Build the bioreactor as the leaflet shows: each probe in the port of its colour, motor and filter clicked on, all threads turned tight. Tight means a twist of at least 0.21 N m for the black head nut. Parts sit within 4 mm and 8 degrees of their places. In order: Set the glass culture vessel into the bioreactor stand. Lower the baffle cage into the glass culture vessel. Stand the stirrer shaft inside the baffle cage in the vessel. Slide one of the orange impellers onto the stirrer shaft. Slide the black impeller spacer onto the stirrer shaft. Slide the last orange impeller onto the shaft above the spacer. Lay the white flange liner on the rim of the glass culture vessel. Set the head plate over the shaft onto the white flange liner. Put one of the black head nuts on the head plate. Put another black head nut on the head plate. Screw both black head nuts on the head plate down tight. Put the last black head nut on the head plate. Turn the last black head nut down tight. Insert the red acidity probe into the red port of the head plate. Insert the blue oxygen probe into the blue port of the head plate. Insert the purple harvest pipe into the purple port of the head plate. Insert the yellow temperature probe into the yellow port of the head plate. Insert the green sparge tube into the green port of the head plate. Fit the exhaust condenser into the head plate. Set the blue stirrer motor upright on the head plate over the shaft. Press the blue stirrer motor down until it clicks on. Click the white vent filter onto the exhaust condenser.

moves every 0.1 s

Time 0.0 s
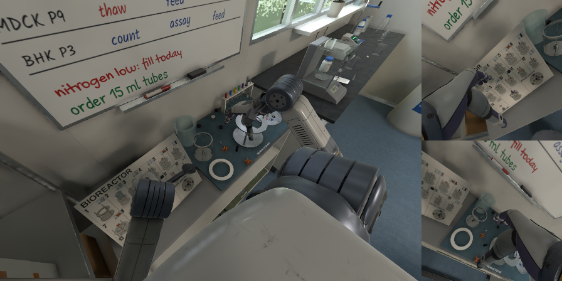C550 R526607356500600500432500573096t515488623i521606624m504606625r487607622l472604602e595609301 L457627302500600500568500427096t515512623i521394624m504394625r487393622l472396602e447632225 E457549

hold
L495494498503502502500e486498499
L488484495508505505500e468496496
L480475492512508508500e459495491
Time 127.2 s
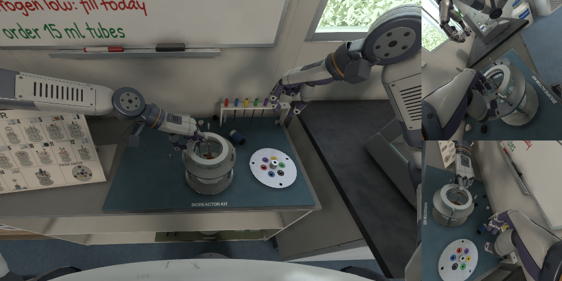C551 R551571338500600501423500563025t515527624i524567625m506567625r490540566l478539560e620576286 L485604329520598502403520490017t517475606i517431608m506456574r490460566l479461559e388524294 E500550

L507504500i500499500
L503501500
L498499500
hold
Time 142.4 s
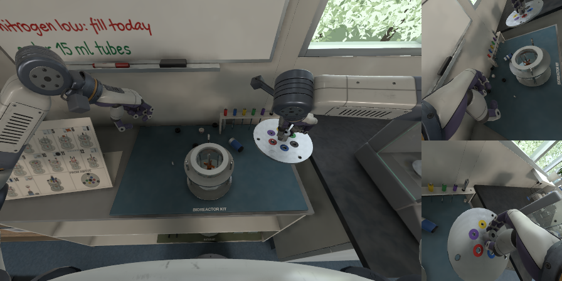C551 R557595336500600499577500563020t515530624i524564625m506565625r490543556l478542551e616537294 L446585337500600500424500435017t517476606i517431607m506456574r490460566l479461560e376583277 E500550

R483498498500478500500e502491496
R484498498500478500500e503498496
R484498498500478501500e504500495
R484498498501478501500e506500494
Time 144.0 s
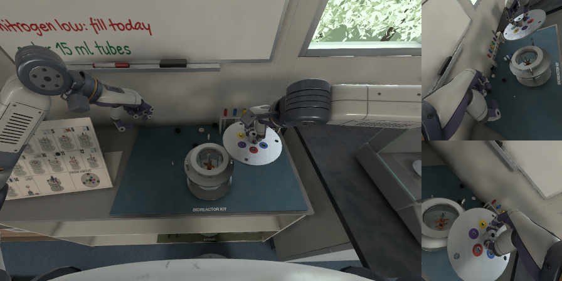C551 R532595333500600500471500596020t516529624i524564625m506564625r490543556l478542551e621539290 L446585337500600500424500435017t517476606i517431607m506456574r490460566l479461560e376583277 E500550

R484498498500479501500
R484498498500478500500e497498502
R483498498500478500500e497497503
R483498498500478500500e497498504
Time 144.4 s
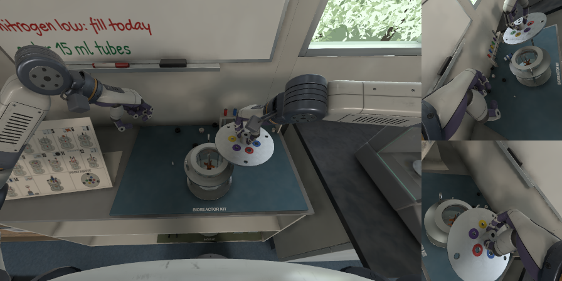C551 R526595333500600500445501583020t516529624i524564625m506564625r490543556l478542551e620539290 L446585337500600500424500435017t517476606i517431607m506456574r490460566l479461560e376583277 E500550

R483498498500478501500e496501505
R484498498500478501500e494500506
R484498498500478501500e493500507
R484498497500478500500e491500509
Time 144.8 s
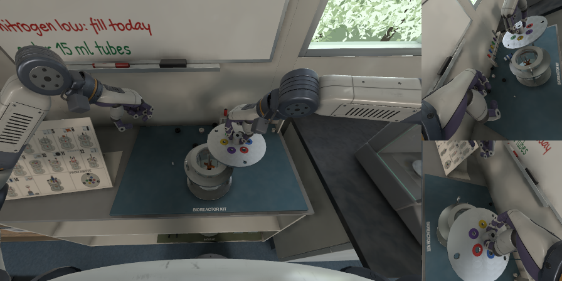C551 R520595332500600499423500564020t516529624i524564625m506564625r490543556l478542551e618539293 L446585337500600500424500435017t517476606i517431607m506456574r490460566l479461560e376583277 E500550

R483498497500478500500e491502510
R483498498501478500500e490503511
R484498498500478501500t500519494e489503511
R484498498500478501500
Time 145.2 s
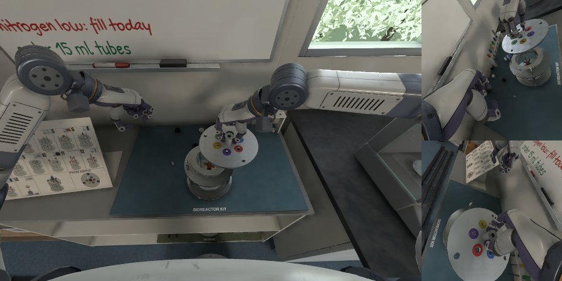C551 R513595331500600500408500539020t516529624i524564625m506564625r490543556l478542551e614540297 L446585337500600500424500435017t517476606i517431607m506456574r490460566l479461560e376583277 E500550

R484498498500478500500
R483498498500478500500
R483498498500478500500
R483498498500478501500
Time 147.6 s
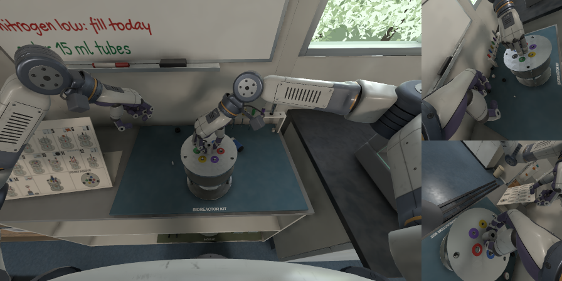C551 R499603329499600502404499472019t516529624i524564625m506564625r490543556l478542551e598551310 L446585337500600500424500435017t517476606i517431607m506456574r490460566l479461560e376583278 E500550

Rt500519494m500491496
R500501499500500500500
R500502499500502500500
R500503499
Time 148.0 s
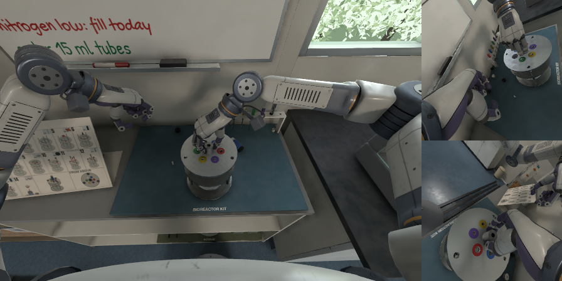C551 R499603329499600502404499472019t516529624i524563625m506564625r490543556l478542551e598552310 L446585337500600500424500435017t517476606i517431607m506456574r490460566l479461560e376583278 E500550

hold
hold
hold
R500497500
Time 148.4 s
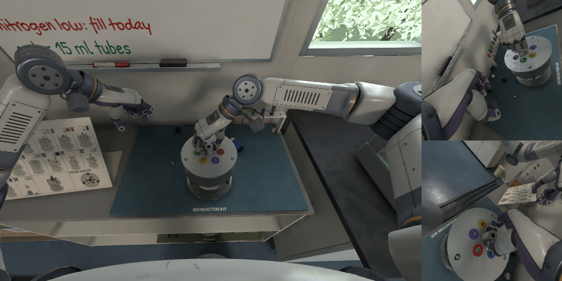C551 R499605329499600502404500473020t515529624i524563625m506564625r490543556l478542551e598552310 L446585337500600500424500435017t517476606i517431607m506456574r490460566l479461560e376583277 E500550

hold
R500498500
R500503500
R500508500
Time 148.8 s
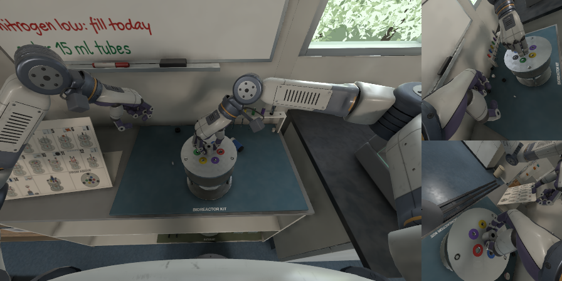C551 R499605329499600502404499473020t515529624i524563625m506565625r490543556l478542551e598552310 L446585337500600500424500435017t517476606i517431607m506456574r490460566l479461560e376583277 E500550

R500510500
R500509500
R500508499
R500508499
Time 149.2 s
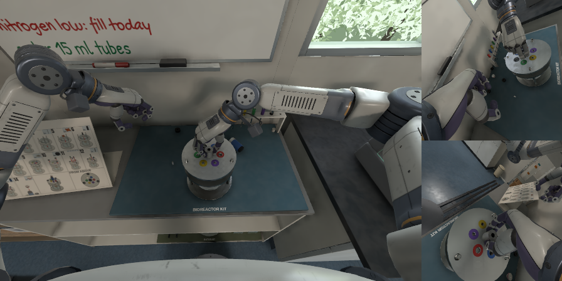C551 R499610329499600502404499473020t515529624i524563625m506565625r490543556l478542551e598555310 L446585337500600500424500435017t517476606i517431607m506456574r490460566l479461560e376583277 E500550

hold
hold
hold
hold
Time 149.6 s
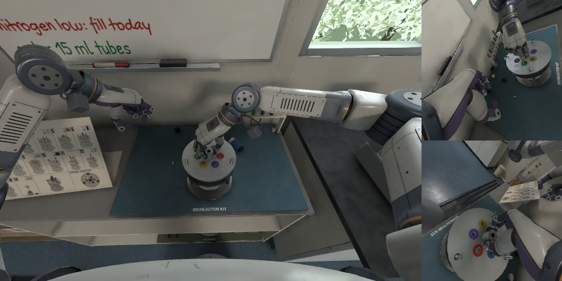C551 R499611329499600502404499473020t515529624i524563625m506564625r490543556l478542551e598556310 L446585337500600500424500435017t517476606i517431607m506456574r490460566l479461560e376583277 E500550

hold
hold
R500500500t501514496i499493498m499493497
Rt500504499i500498499m500498499
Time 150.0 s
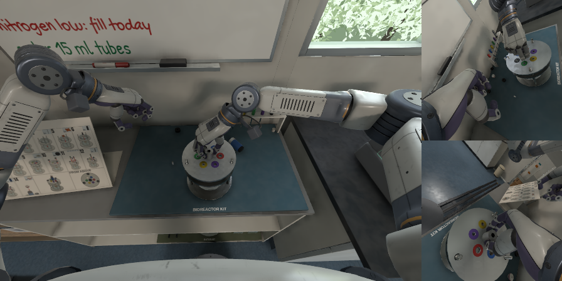C551 R499611329499600502404499473020t515529624i524564625m506565625r490543556l478542551e598556310 L446585337500600500424500435017t517476606i517431607m506456574r490460566l479461560e376583277 E500550

Rt500499500i500501500m500501500
Rt500497500i500504500m501503500
Rt500495500i500505500m500505500
Rt500490500i499510500m500510500r500498503l500499501
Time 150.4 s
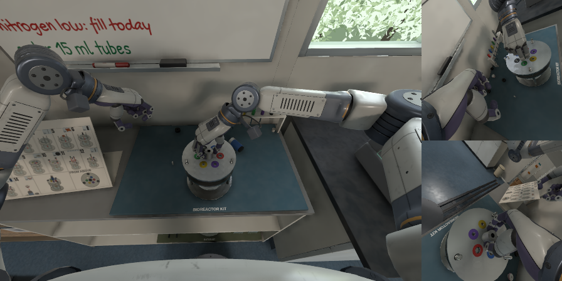C551 R499611329499600502404499473029t515525624i524568625m506569626r490543556l478542551e598556310 L446585337500600500424500435017t517476606i517431607m506456574r490460566l479461560e376583278 E500550

Rt500493500i499507500m500507500r500498506l501498505
Rr500499504l500498504
Rr500500503l501498504
Rr500500502l500499505
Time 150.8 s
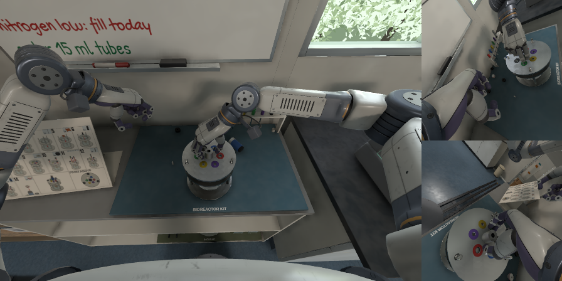C551 R499611329499600502404499473040t515519624i523574625m506575626r490541561l478539556e598556310 L446585337500600500424500435017t517476606i517431607m506456574r490460566l479461560e376583278 E500550

hold
Rr500500502
Rr500500502
Rr500500502
Rr500500502
hold
R500495500e501492500
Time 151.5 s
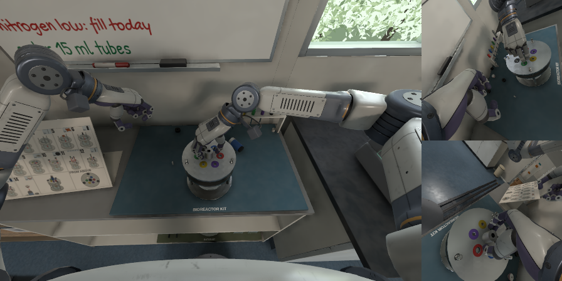C551 R499611329499600502404499473041t515519624i523574625m507575626r490541565l478539559e598556310 L446585337500600500424500435017t517476606i517431607m506456574r490460566l479461560e376583278 E500550

R500488500e501489500
R500482500l501500500e500489500
R500480499
R500485500
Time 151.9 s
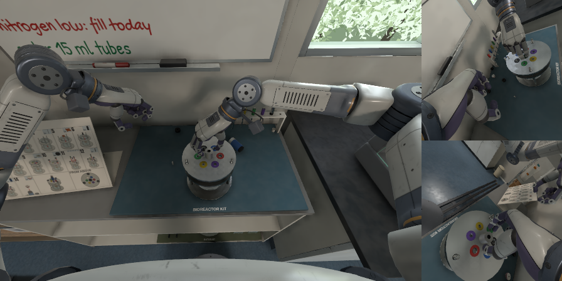C551 R499606329499600502404499472041t515519624i523574625m507575626r490541566l479539560e598552310 L446585337500600500424500435017t517476606i517431607m506456574r490460566l479461560e376583277 E500550

R500493500
hold
hold
Ri500501500
Rt500496501i499506502m499494497
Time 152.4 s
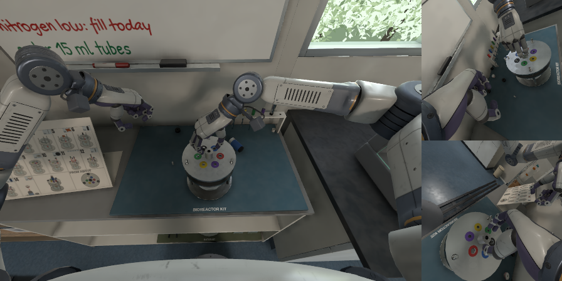C551 R499604329499600502404499473041t515519624i523574625m507575626r490541566l479539560e598552310 L446585337500600500424500435017t517476606i517431607m506456574r490460566l479461560e376583277 E500550

Rt500486502i497516502m498479485
Rt500476500i495524500m499473469
Rt500475498i494524497m501477456
Rt500482497i494516497m501489469
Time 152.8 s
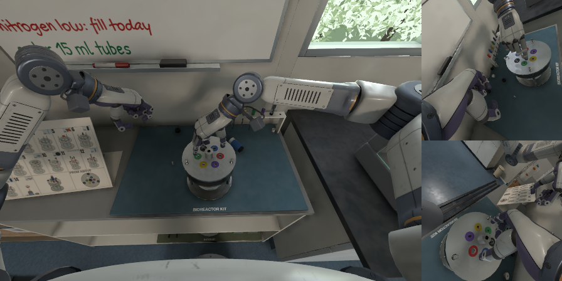C551 R499604329499600502404499473061t515497625i519599626m505546594r490541566l479539560e598552310 L446585337500600500424500435017t517476606i517431607m506456574r490460566l479461560e376583277 E500550

hold
Rm500499494
Rm500500495
R499498502t500506501i500494501
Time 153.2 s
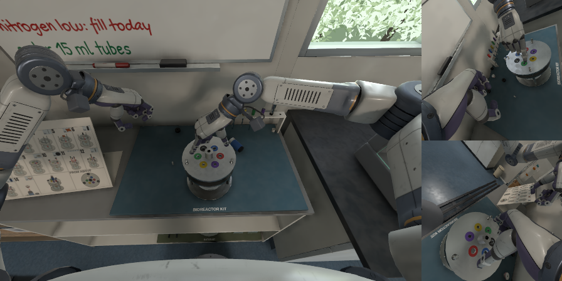C551 R499604329499600502404499473071t515488623i515605624m506543576r490541566l479539560e598552310 L446585337500600500424500435017t517476606i517431607m506456574r490460566l479461560e376583277 E500550

R496493510502499500500t500511501i500488501
R491489522503497501500t500515501i500488501
R485491537505494502500t500513500i500492499
R481497548507491503500t500512500i500491499e470505514
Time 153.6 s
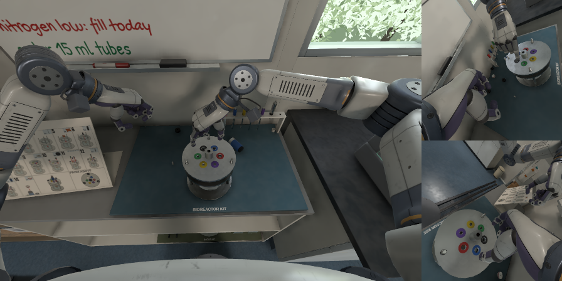C550 R496601337498600505405499469049t515503624i515591626m506543574r490541566l479539560e593552313 L446585337500600500424500435017t517476606i517431607m506456574r490460566l479461560e376583278 E500550

R478501554508490504500t500513500i500489500e462507516
R478501556509490504500t500512500i500488500e459506515
R478501556509491504500t500503500i500497500
R479502553509491503500t501509499i501491499m500500498r500500498l500501498
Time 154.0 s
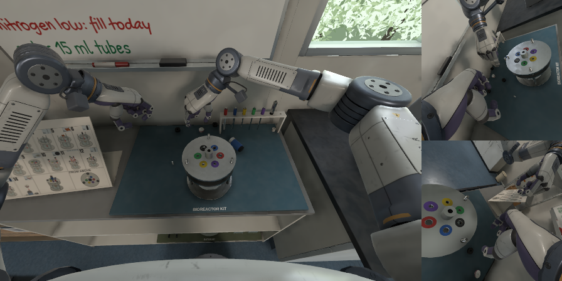C551 R487600358491598515410499457030t515516624i515579625m506543574r490541566l479539560e578554318 L446584337500600500424500435017t517476606i517431607m506456574r490460566l479461560e376583278 E500550

R482512545507493502500t500502500i500497500m501500500r500500501l500501500
R486521535506494502500t500502500i500497500m500500501l500500501
R492530521t500505500i500494500m500500501r500500501l500500501
R497535509t500499500i499500500e489516499
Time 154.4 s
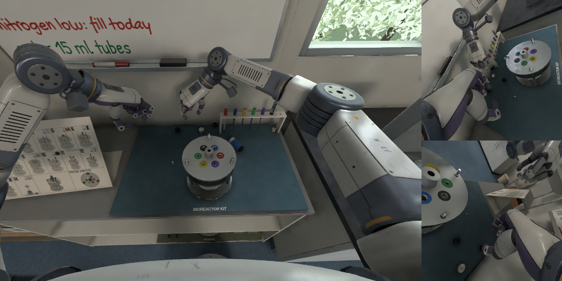C551 R481607372487597521414499449024t515519624i515574625m506543574r490541566l479539560e564559320 L446585337500600500424500435017t517476606i517431607m506456574r490460566l479461560e376583278 E500550

R500537502501500500500t500499500i500501500e496515498
R501536500
R500538500
R500538500
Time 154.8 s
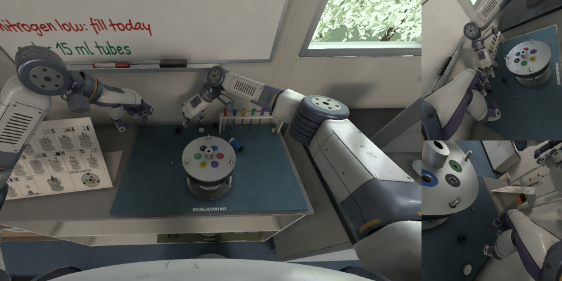C550 R481622373487597522414500449025t515519624i515575625m506543574r490541566l479539559e561567320 L446585337500600500424500435017t517476606i517431607m506456574r490460566l479461560e376583278 E500550

R500538500
R500537500
R500536500
R500536499e490516496
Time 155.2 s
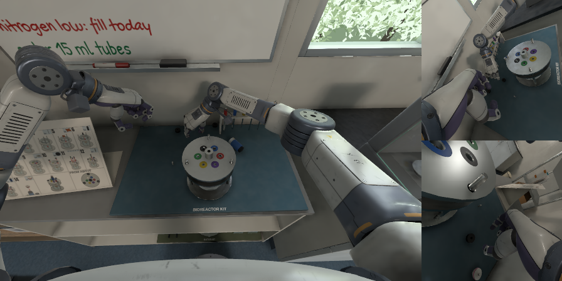C551 R481636373487597522414500449026t515519624i515575625m506543574r490541566l479539559e558575318 L446585337500600500424500435017t517476606i517431607m506456574r490460566l479461560e376583277 E500550

R500535500
R500531500
R500519500
hold
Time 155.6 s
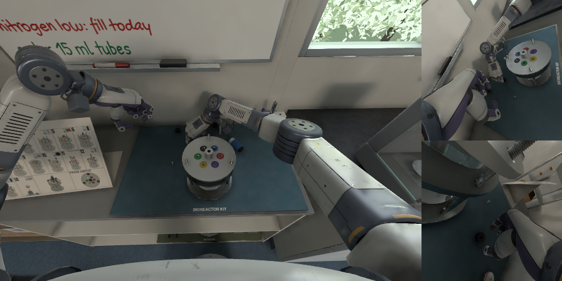C551 R481647373487597522414500449026t515519624i515575625m506543574r490541566l479539559e554580316 L446585337500600500424500435017t517476606i517431607m506456574r490460566l479461560e376583277 E500550

hold
R500501499
R499509500
R499517500
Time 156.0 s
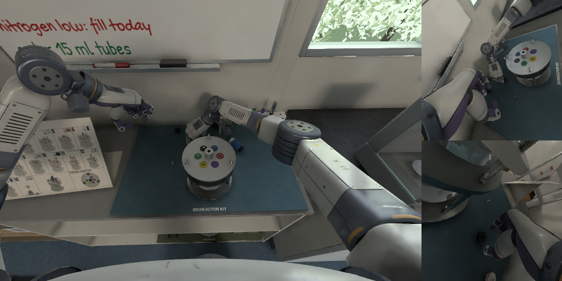C550 R481650373487597522414500449026t515519624i515575625m506543574r490541566l479539559e554581316 L446585337500600500424500435017t517476606i517431607m506456574r490460566l479461560e376583277 E500550

R499523499
R500521500501500500500
R500515500
hold
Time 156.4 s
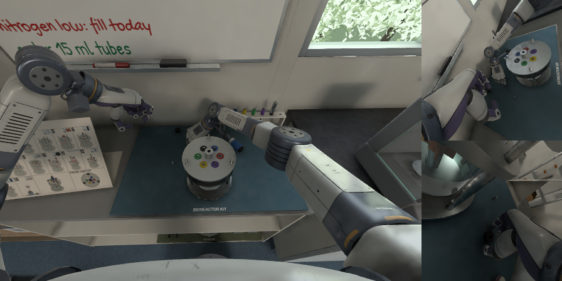C551 R481657373487597522414500449026t515519624i515575625m506543574r490541566l479539559e550585314 L446585337500600500424500435017t517476606i517431607m506456574r490460566l479461560e376583277 E500550

R500501500
Rt500505500i500496500
hold
Ri500496500
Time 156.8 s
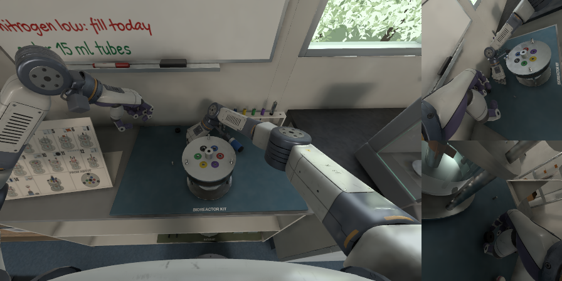C551 R481657373487596523414500449020t515523624i515572625m506543574r490541566l479539559e550585314 L446585337500600500424500435017t517476606i517431607m506456574r490460566l479461560e376583277 E500550

Rt500504500i500496500
Ri499496500
Rt500504500i499496500
Rt500504500i500495500
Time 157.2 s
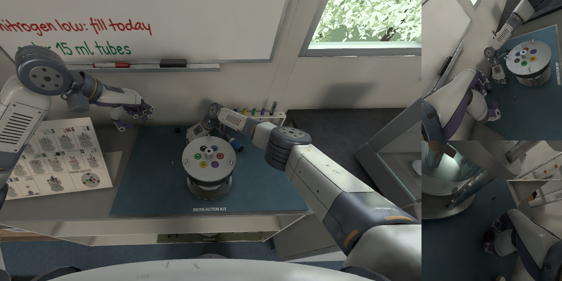C551 R481657373487596523414500449015t515526624i515569625m506543574r490541566l479539559e550585314 L446585337500600500424500435017t517476606i517431607m506456574r490460566l479461560e376583277 E500550

Rt500504500i500495500
Rt500503499i501495499
Rt501512497i502488497m500500498r500500498l500500498
Rt502519494i503481494m500500497r500500497l501500497
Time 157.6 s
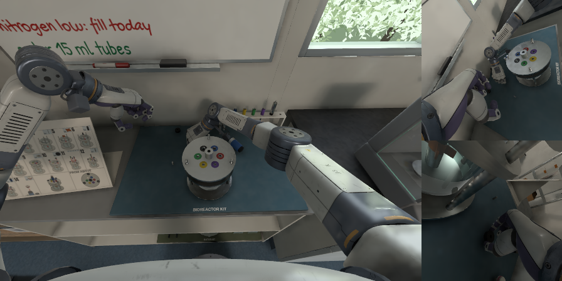C551 R481657373487596523414500449012t515527624i516566625m506543573r490541565l478539558e550585314 L446585337500600500424500435017t517476606i517431607m506456574r490460566l479461560e376583277 E500550

Rt502521493i503480493m500500497
Rt502521494i503479493m500500497r500500497l501501497
Rm500500497r500500497
Rm500500497l500500498
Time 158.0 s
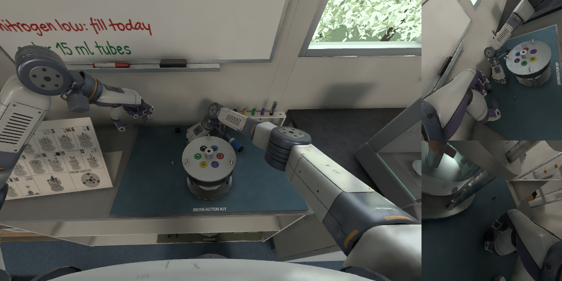C551 R481657373487596523414500449011t516528624i516566625m506543569r490541561l479540555e550585314 L446585337500600500424500435017t517476606i517431607m506456574r490460566l479461560e376583277 E500550

Rm500500497r500500497l500500498
hold
Rm500500497r500501497l500501498
R500497500
R500493500
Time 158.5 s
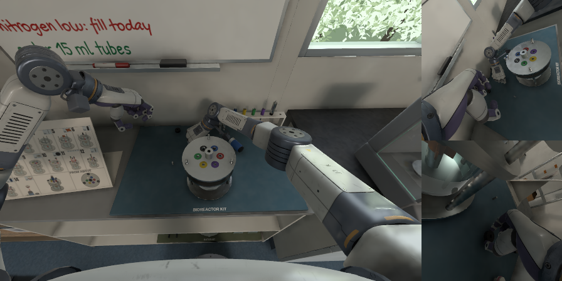C551 R481656373487596523414500449011t516528624i516566625m506543565r490541558l478541552e550585314 L446585337500600500424500435017t517476606i517431607m506456574r490460566l479461560e376583277 E500550

R500483500m500501498r500501498l500501498
R500472500e514485508
R500463500e517480509
R500459500e517477508
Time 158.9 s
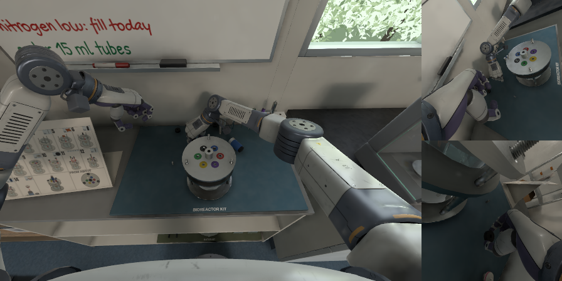C551 R481646373487596523414500449012t516528624i516566625m506544563r490542556l478542551e555580316 L446585337500600500424500435017t517476606i517431607m506456574r490460566l479461560e376583277 E500550

R500457499
R500456500
R500456500
R499455500
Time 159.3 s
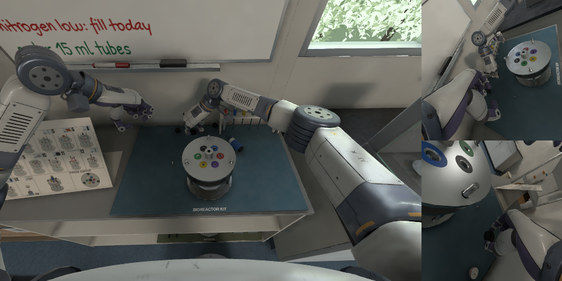C551 R481629373487596523414500449012t516528624i516566625m506544563r490542556l478542551e560572319 L446585337500600500424500435017t517476606i517431607m506456574r490460566l479461560e376583277 E500550

R500456500e507475505
R500457500
R500456500
R500456499
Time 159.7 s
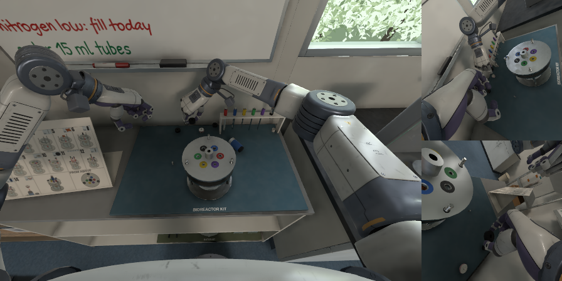C551 R481612373487596523414500449012t516528624i516566625m506544563r490542556l478542551e563563320 L446585337500600500424500435017t517476606i517431607m506456574r490460566l479461560e376583277 E500550

R504458495
R509461488500498500500e517479500
R518471476500497500500e533482496
R527483464499496500500
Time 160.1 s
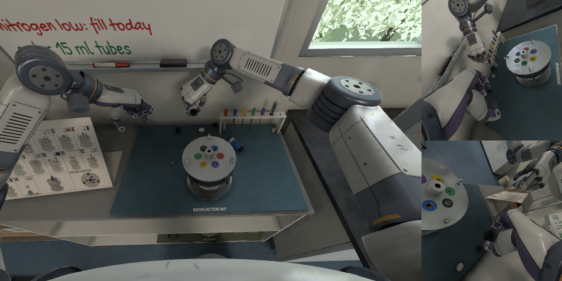C551 R485598367486596523415501447012t516529624i516566625m506544563r490542556l478542551e570555320 L446585337500600500424500435017t517476606i517431607m506456574r490460566l479461560e376583277 E500550

R534496455499496500500
R536500452499495500500
R536502451500495500500e552503480
R535502451499495500500e547500479
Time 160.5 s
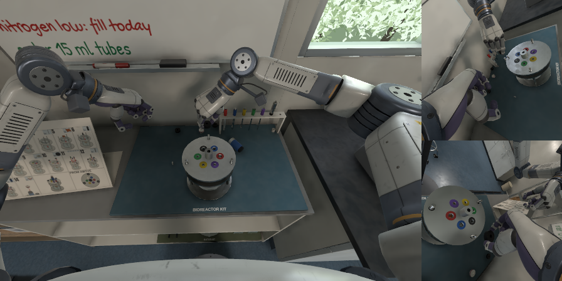C551 R498598348485596522419501442012t516529624i516566625m506544563r490542556l478542551e590555314 L446585337500600500424500435017t517476606i517431607m506456574r490460566l479461560e376583277 E500550

R536502451499495500500e547500475
R536501452499495500500e543500474
R535502453499495500500
R533506455499495500500
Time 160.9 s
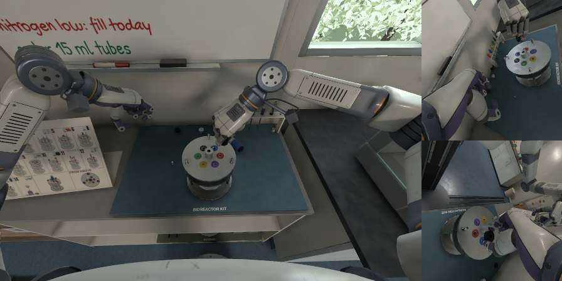C550 R512598330484596521422500437012t516529624i516566625m506544563r490542556l478542551e607555304 L446585337500600500424500435017t517476606i517431607m506456574r490460566l479461560e376583277 E500550

R526511465499496500500
R516520479
R506521491
R501513499
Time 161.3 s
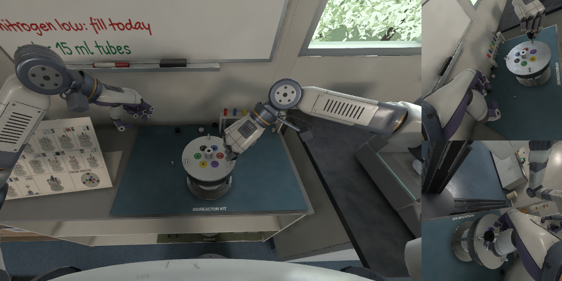C550 R517604323483597520424500435012t516529624i516566625m506544563r490542556l478542551e615558297 L446585337500600500424500435017t517476606i517431607m506456574r490460566l479461560e376583278 E500550

hold
hold
hold
R500502500
